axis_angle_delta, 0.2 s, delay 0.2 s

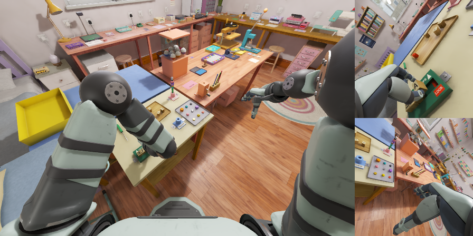R 478 -295 269, 0 0 -100, 100 0 0, 81, tips 13 -10 103, 18 89 104, 3 90 105, -11 90 102. L 421 153 53, 9 10 -99, -71 -69 -13, 10, tips 13 -24 104, 13 -55 105, 6 -38 53, -9 -36 47. Camera 131 -1 617, 64 0 -77, 0 -100 0

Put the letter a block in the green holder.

right position: 0.0 0.0 0.0; rotation: 0.19 0.05 -0.98 0.1
left position: -0.5 0.2 -0.8; rotation: 0.74 0.06 0.67 1.1; gripper: 0.0; thumb: 0.1 -1.0 -0.3; index: 0.1 1.1 -0.3; middle: 0.0 0.0 0.0; ring: 0.0 0.0 0.0
